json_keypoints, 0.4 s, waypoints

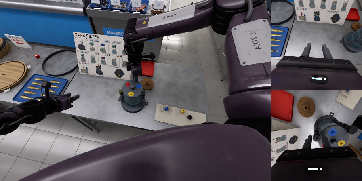R 520 -137 191, 0 0 -100, -100 6 0, 33. L 496 217 187, 63 -33 -70, -47 -88 1, 40. Base. Head -17 58. Camera 122 -18 714, 50 -15 -85, -29 -96 0
{"right": {"points": [520.5, -136.6, 310.9, 546.5, -138.3, 190.8, 493.4, -135.3, 191.0]}, "left": {"points": [420.9, 257.5, 271.1, 481.9, 190.7, 186.7, 510.0, 243.9, 186.4]}, "base": [0.0, 0.0, 0.000], "head": [-0.295, 1.018]}

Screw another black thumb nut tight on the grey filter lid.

{"right": {"points": [520.0, -137.1, 311.4, 536.0, -116.0, 191.4, 503.2, -158.0, 191.4]}, "left": {"points": [420.9, 257.6, 271.4, 482.0, 190.8, 187.0, 510.1, 244.0, 186.7]}, "base": [0.0, 0.2, 0.000]}
